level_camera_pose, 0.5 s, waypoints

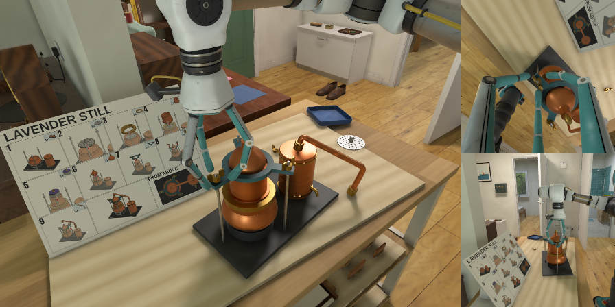R -50 346 414, 0 100 0, 56 0 83, 42, tips 0 -27 199, 24 13 200, -24 14 199. Base. Camera 1329, -4 58 81, 100 7 0
R487586354500600500556500583042t500500500i500500500m500500500 B500500500

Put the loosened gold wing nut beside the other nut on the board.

R488586354500600500556500583020t500512500i489494500m510494500
